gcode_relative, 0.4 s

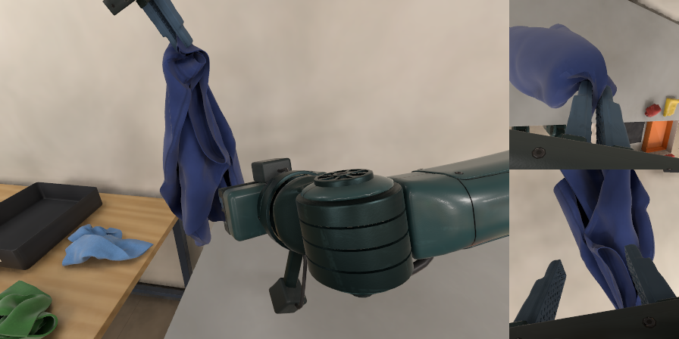R 408 67 636, 78 46 -43, -51 86 0, 60. L 542 198 826, 34 -41 -85, -4 -91 42, 6. Base. Head 9 29. Camera 120 14 831, 87 13 -48, 15 -99 0

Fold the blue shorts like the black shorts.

T2 G91 G1 X0.0 Y0.0 Z0.0 A0.0 B0.0 C0.0 S5.3
